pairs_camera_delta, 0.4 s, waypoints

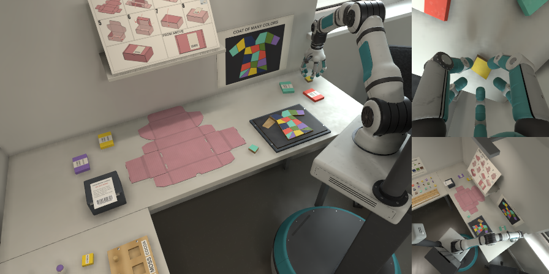R 561 -340 1558, 6 73 68, 8 -68 73, 49, tips 0 -33 147, 31 -10 146, 19 26 146, -19 26 147, -31 -10 147. Base. Camera 1688, -6 -73 -68

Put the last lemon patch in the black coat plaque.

position x=+1 y=+20 z=+17 rotation rx=+0.4 ry=-0.5 rz=-0.2 thumb thumb_x=+0 thumb_y=+1 thumb_z=+0 index index_x=+0 index_y=+0 index_z=+0 middle middle_x=+0 middle_y=+1 middle_z=+0 ring ring_x=+0 ring_y=+0 ring_z=+0 little little_x=+0 little_y=+0 little_z=+0
